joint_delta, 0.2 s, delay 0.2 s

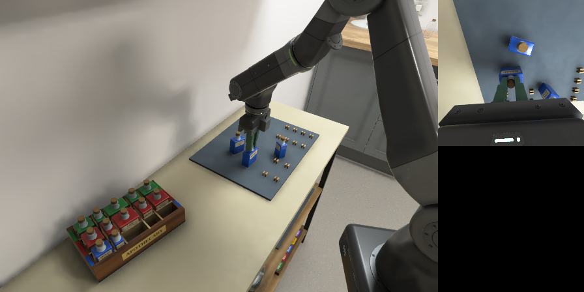R joints 38 47 85 0 48 -11, 427 -371 82, 1 0 -100, -45 -89 0, 15. Torso joints 470. Base. Camera 432 375 638, 10 -79 -61, -99 -16 4

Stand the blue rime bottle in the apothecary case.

R485463494498544516486 B500500500
